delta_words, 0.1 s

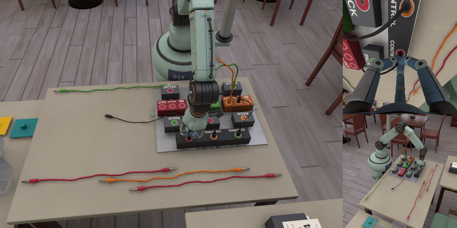R 84 794 579, -9 99 11, -31 8 -95, 0, tips 0 -8 147, 2 2 143, -8 6 148. Base. Camera 884, 1 76 65, 100 -1 0

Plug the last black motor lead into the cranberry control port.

R down 8 tipaway 0t500503498i502501501m505495496
